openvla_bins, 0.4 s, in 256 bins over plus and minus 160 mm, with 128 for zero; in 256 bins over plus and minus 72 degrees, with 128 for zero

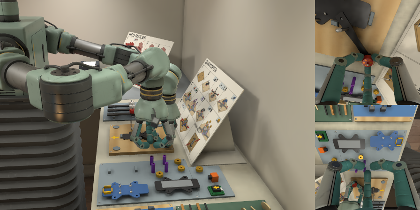R -19 117 912, -1 93 37, -92 -16 35, 14, tips 0 -16 133, 13 7 132, -12 7 133. L 30 127 1153, -2 93 37, 60 -29 75, 22, tips 0 19 146, 16 -9 146, -17 -9 145. Base. Camera 572, 2 -93 -37

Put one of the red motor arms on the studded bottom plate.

128 128 128 128 128 128 25 128 128 128 128 128 128 128 128 128 129 128 128 128 127 128 51 128 142 133 141 120 134 115 120 134 128 128 128
